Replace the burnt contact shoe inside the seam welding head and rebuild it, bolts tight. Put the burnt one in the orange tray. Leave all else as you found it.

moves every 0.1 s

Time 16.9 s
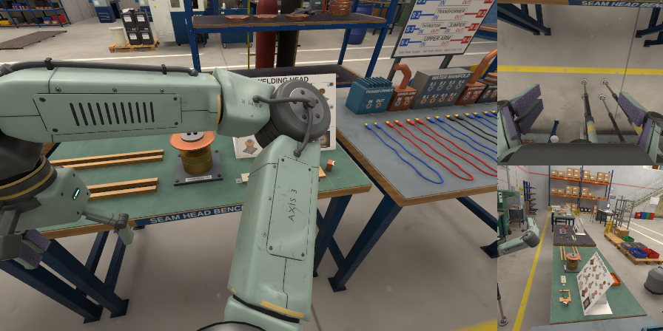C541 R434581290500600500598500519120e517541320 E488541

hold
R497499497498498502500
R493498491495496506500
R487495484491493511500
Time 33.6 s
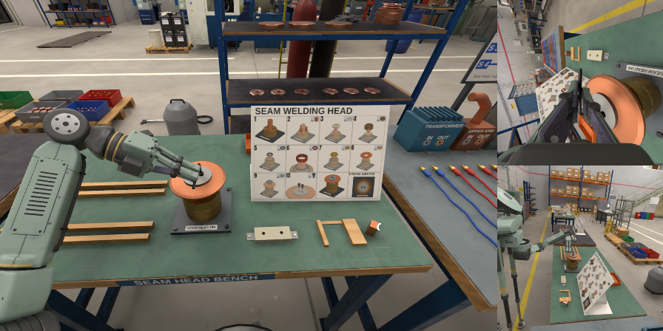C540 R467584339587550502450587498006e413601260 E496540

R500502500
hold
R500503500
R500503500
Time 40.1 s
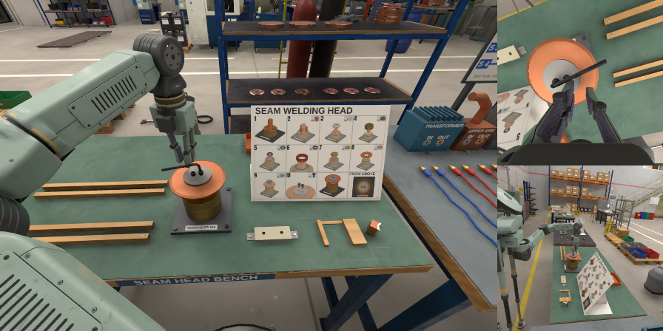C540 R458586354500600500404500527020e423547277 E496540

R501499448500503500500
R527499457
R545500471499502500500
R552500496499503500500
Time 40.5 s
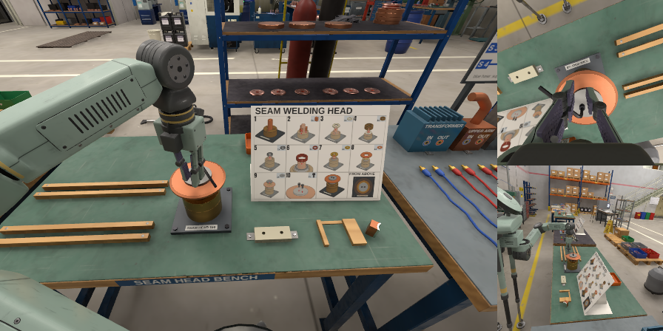C540 R470585339500600500405500530020e419546266 E496540

R550500520
R534500541499502500500
R512500551500502500500
R486500549500502499500
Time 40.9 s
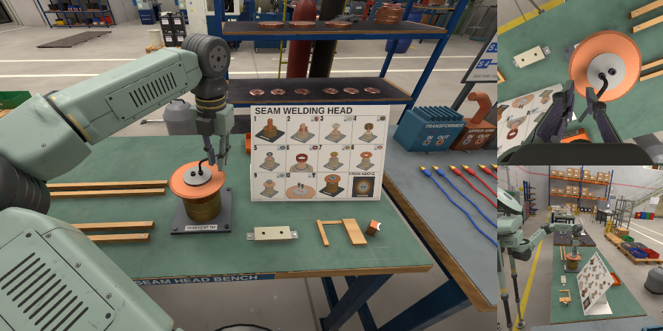C540 R481585355500600499406500533020e428543283 E496540

R465500539501502499500
R450500518501502500500
R447500494501503500500
R458499470501503500500
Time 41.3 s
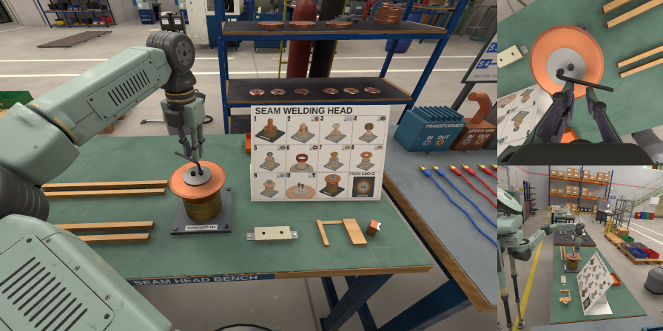C540 R461585360501600499407501537020e426546282 E496540

R472499455
R492500454500502501500
R506499464
R507494483
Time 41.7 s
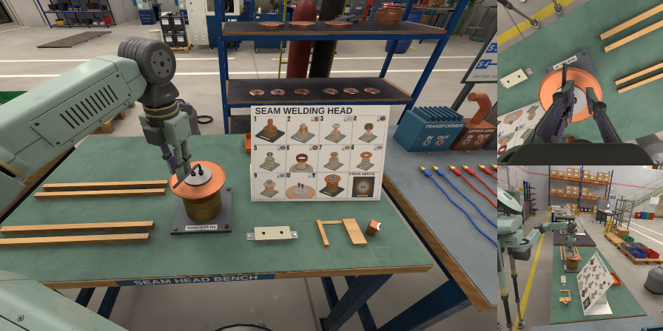C540 R458585343500600500408499539020e419546266 E496540

R502489497
R506484499502500499500
R514483494504500498500
R516491492505500497500
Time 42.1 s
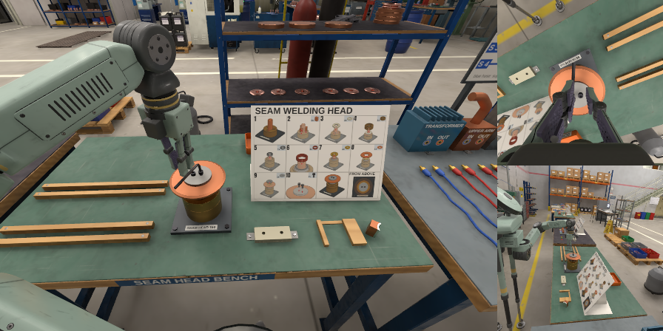C540 R462578341501600504408500539020e419544264 E496540

R514500495505500497500
R508503498
hold
hold
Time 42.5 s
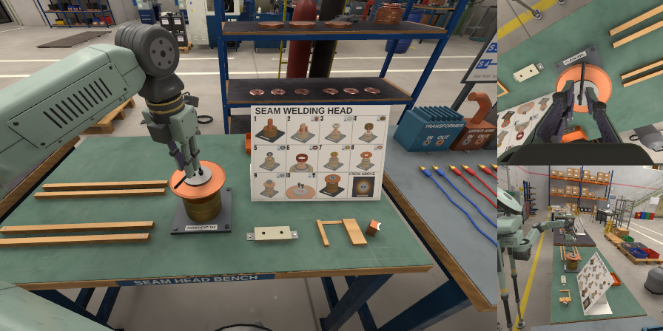C540 R465579340503600508408500539020e418545262 E496540

hold
hold
R500509501501504500500
R500517501501507500480
R499514501501505500500
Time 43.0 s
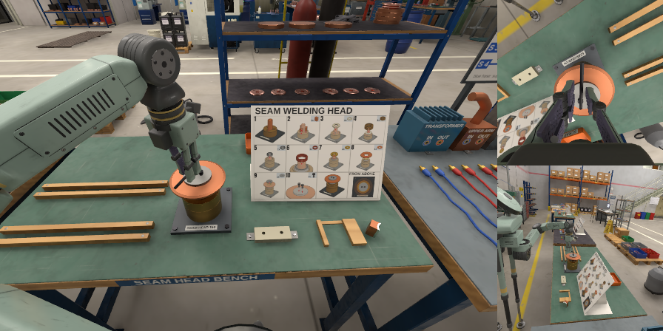C540 R465583341504600508410500545017e417547262 E496540

R500505500
R500500500
R500500500
hold
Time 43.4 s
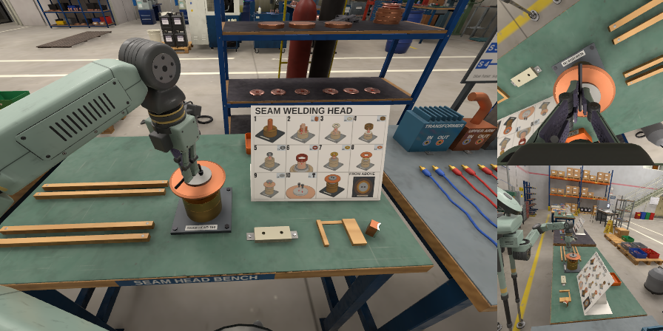C540 R465584341504600509411500545005e417548262 E496540

R501500500500499500500
R504500499499489500500
R509499498497476500500
R514498499496463501500
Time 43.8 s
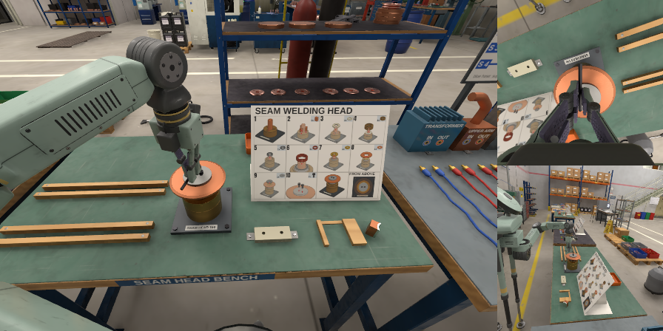C540 R467584340502600507403500522005e418545262 E496540

R517498500495454500500e511485514
R518498504495450499500e509493519
R517498506496449498500e507498520
R515499509498449498500e506501519
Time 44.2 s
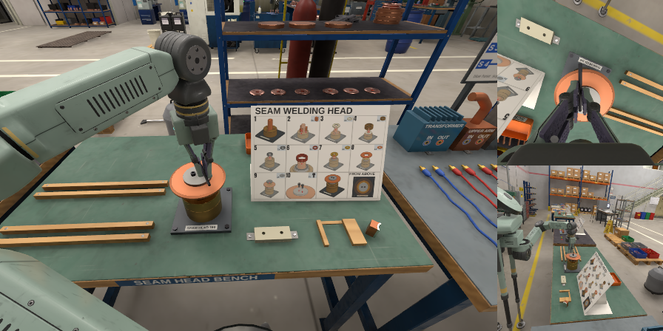C540 R475583342500600500413500450005e423540269 E496540

R514500511499448499500e507498516
R511500513500449500500e507500516
R509500514500450500500e507499514
R506500512501461500500e504504513
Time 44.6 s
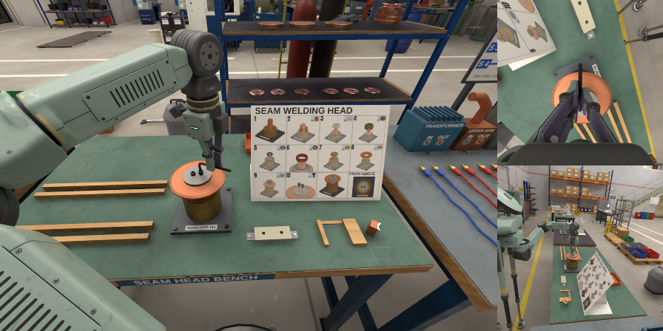C540 R479583348500600499468499405005e426539276 E496540

R503500509501472500500e502505510
R501500504500486500500e501503505
R500500501500494500500
R501500500500499500500
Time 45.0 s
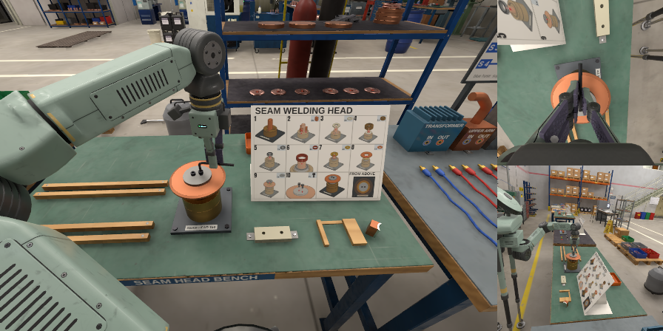C540 R479583349500600500486500401005e427540279 E496540

hold
R500499500
R500497500
R500495499
R500493499
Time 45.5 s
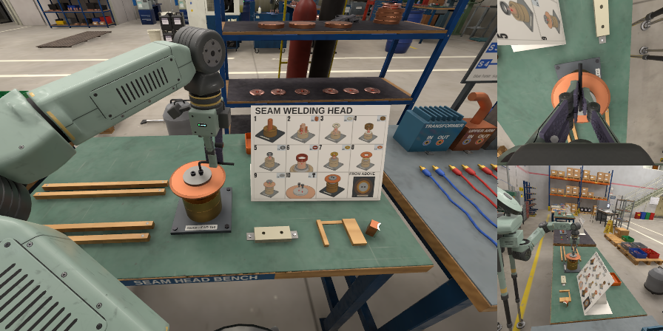C540 R479582349500600500486500401005e427540279 E496540

R499493499500503500500
R494495496500517500500
R488499491500532500500
R485502488500539500500
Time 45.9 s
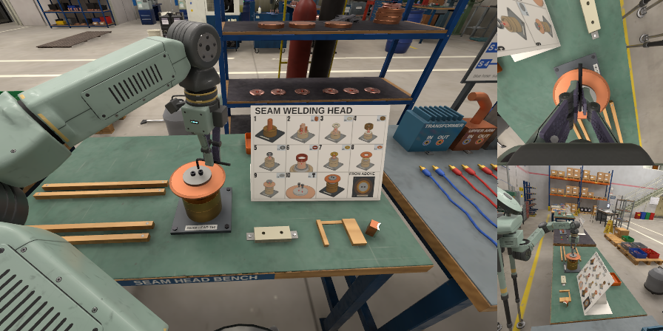C540 R477580347500600500463500407005e425542277 E496540

R484502488499541500500
R485501488499541500500e490511489
R485501488500541500500e492503484
R485501488500541500500e494496480
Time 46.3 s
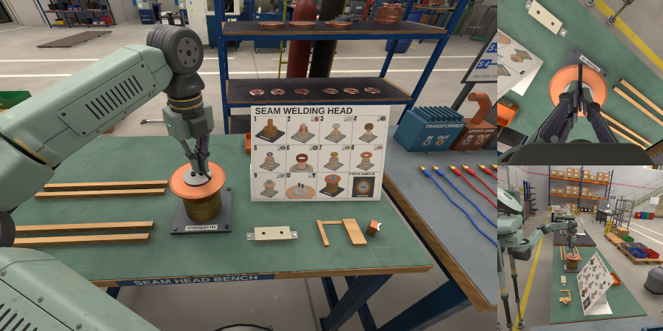C540 R470581342500600500416500445005e420547272 E496540

R485501488500540500500e494502484
R487501490500535500500e495499484
R490501492500527500500e497498488
R494501495499515501500
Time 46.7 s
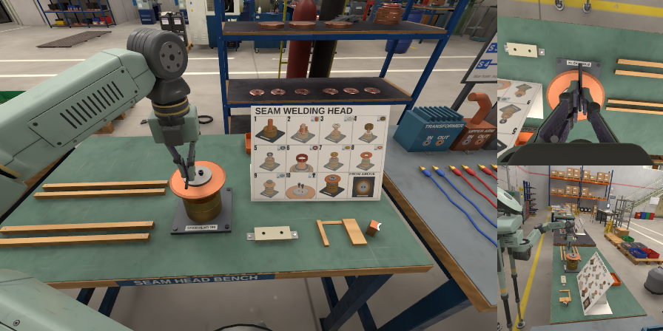C540 R465581338500600500400500492005e418547266 E496540

R498500499500505500500
R500500501500501500500
hold
hold
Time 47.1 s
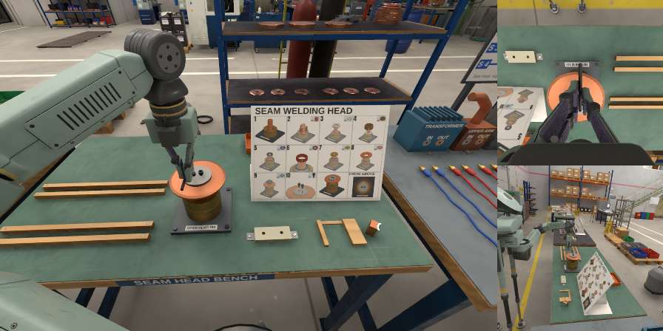C540 R464581338500600500400500497005e418547265 E496540

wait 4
R500502504
R500504508501500499500
R500504508
R500503505
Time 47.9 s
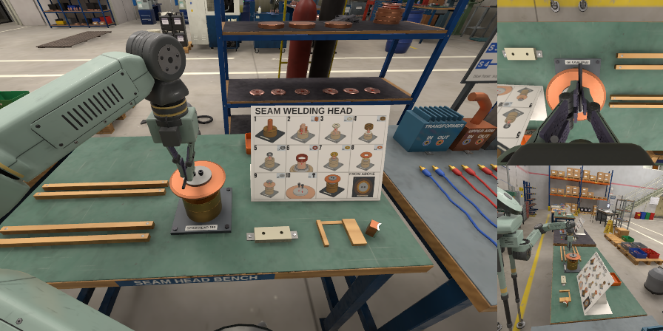C540 R464582340501600500400501497005e418548267 E496540

R500502502
R500502500
hold
R500501500
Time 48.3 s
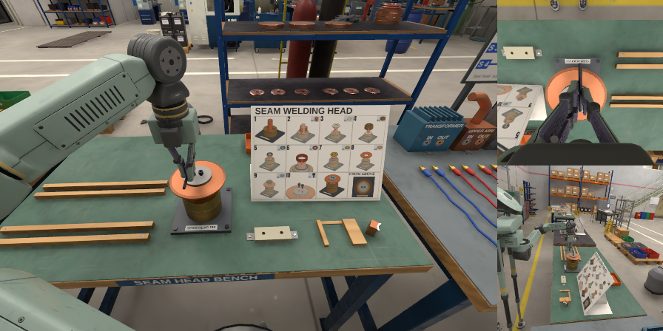C540 R464583341501600501400501497005e418549267 E496540

R500502500
R500502500
R500502500
R500502500
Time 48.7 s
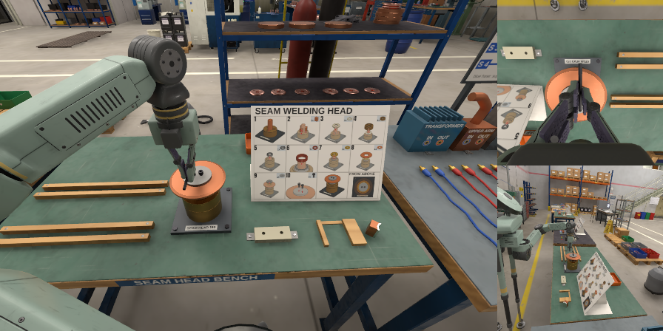C540 R464584341501600501400501497005e418549267 E496540

R500502500
hold
hold
R500501500499500500514
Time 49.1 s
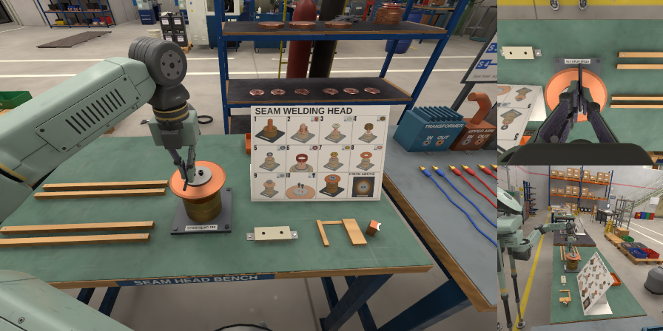C540 R464584341501600501400501497005e418549267 E496540

hold
R500500500500500500500
hold
hold
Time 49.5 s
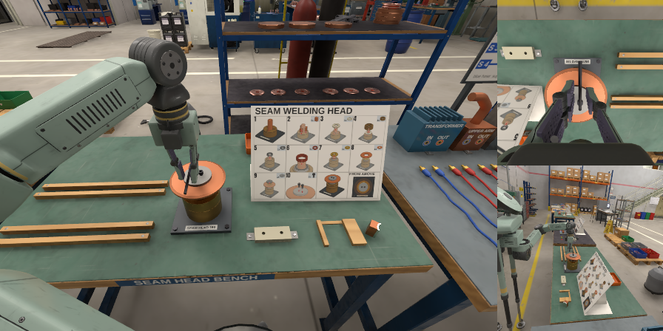C540 R464584341501600500400501497020e418549267 E496540

hold
R500496500
R500488500
R492488501
R477498501
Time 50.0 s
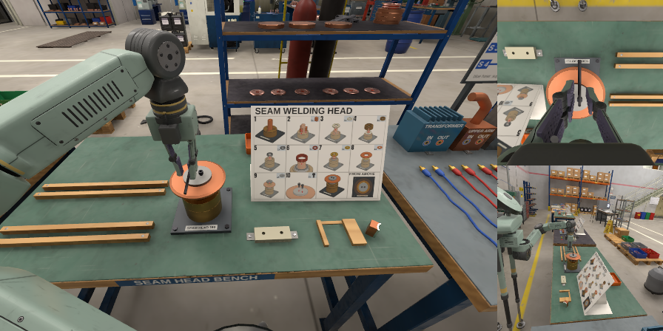C540 R463581341501600500400501497020e418548267 E496540

R471509502
R477515505499500501500
R495513501
R516508490500501501500
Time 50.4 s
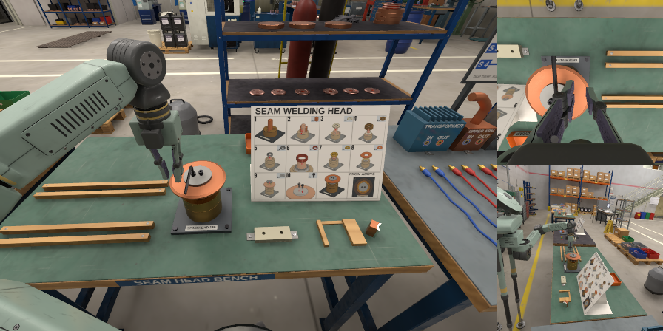C540 R455586342500600499400500497020e416551264 E496540

R535503488501502500500
R548500499500502500500
R550500518500503500500
R540499538500503500500
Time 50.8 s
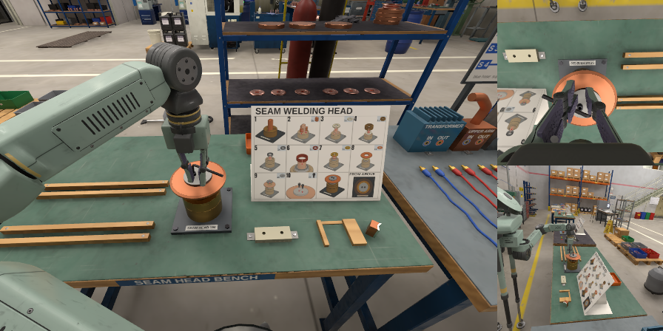C540 R472586342499600500400499500019e420548272 E496540

R514499549500502499500
R489500551500502499500
R467500540500502500500
R451500521501502500500
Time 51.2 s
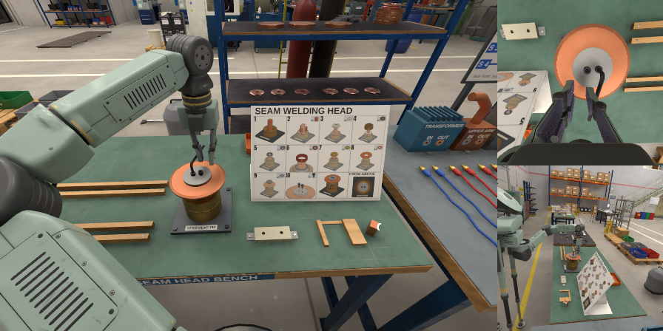C540 R470586361500600499400500503020e427548286 E496540

R447500496501502500500
R454500472501503500500
R472499456
R496499448500502501500
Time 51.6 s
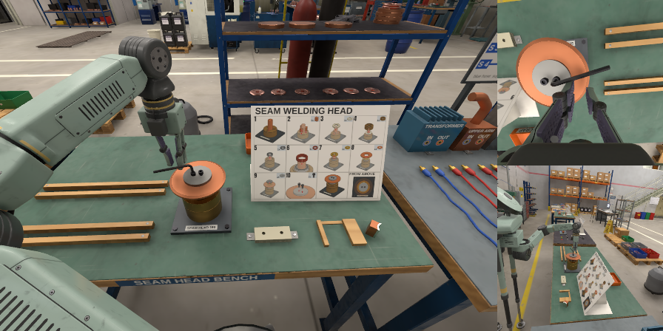C540 R452586353501600500400501506020e419550272 E496540

R521499453500502501500
R541500466500502500500
R551500489499503499500
R552500514e515493538
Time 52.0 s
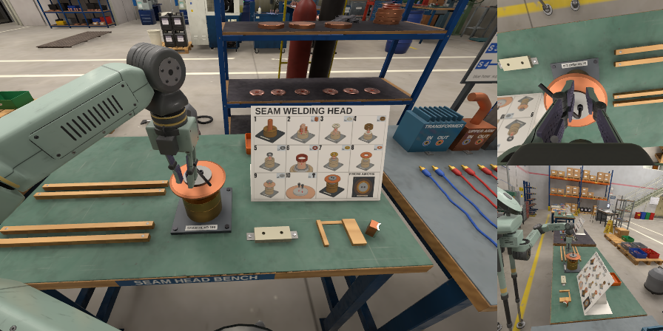C540 R466586339500600501400500510020e418549266 E496540

R539500536499502500500
R518500550500502500500
R493500551500503499500
R470500543
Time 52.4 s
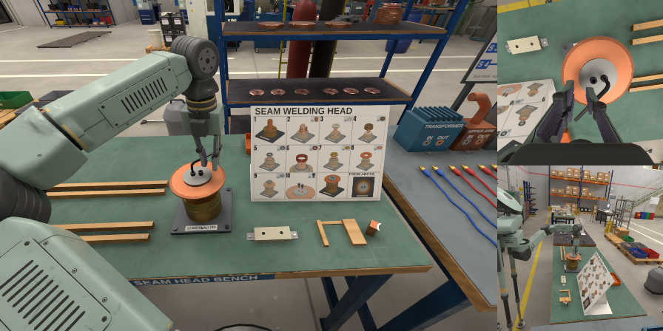C540 R475586356500600499401500513020e426547284 E496540

R453500524501502500500
R446500500501502501500
R452500476501502500500
R469499457501502500500
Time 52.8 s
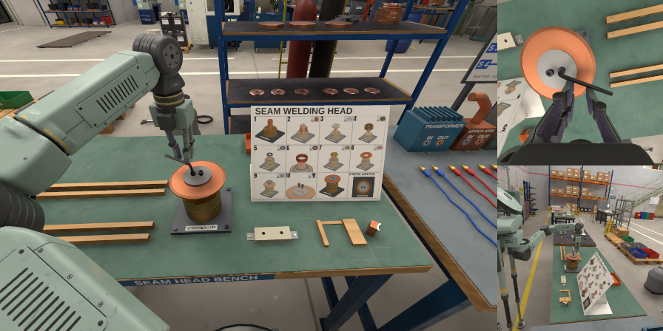C540 R455586358501600500401501516020e422550278 E496540

R493499449500503501500
R518499451
R538500466499502500500
R552500486499502500500
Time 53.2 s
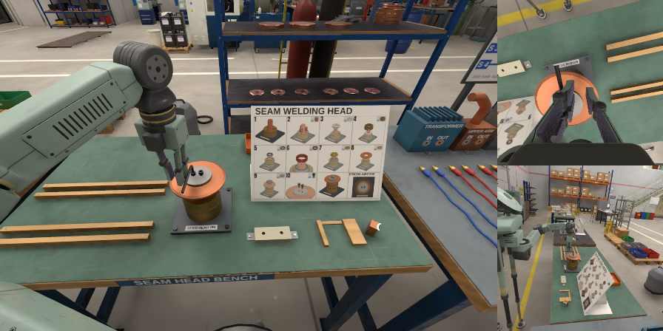C540 R460586340500600501402500519020e417550264 E496540

R552500511499503500500
R542500534499503499500
R521500548
R496500552500502499500
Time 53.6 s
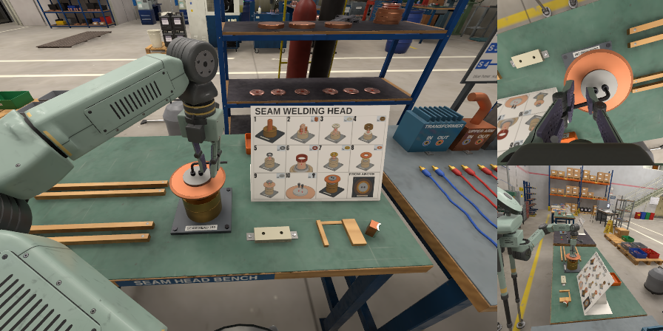C540 R476586350500600499403500523020e424546280 E496540

R473500544501502500500
R454500527501502500500
R447500503501502500500
R451500478501503500500
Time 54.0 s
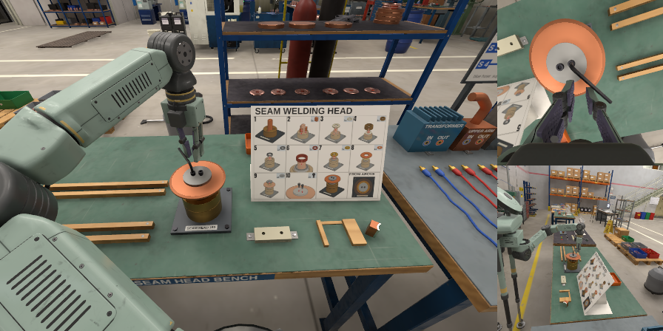C540 R461586362501600499403501526020e425548283 E496540

R467499459
R490499448500502500500
R515500451500503500500e487504465
R537500462
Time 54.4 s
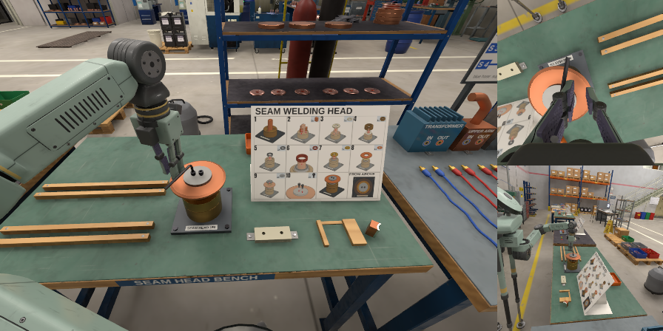C540 R455586343500600501404500530020e417550265 E496540

R549500484499502500500
R552499508499502500500
R544500530499503500500
R524500547
